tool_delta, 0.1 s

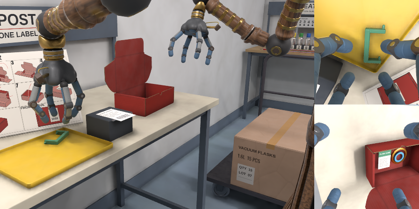R 152 205 1433, -18 94 -29, -96 -24 -17, 159, tips 0 -89 179, 89 0 179, 0 89 179, -89 0 179. L -312 322 947, 0 100 1, -77 1 -64, 70, tips 0 45 179, 45 0 179, 0 -45 179, -45 0 179. Base. Camera 1264, 0 29 96, 100 0 0

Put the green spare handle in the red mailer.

R500500500500500500501t500500500i500500500m500500500r500500500 L500500507501500501498t500498500i498500500m500503500r503500500 B500500500
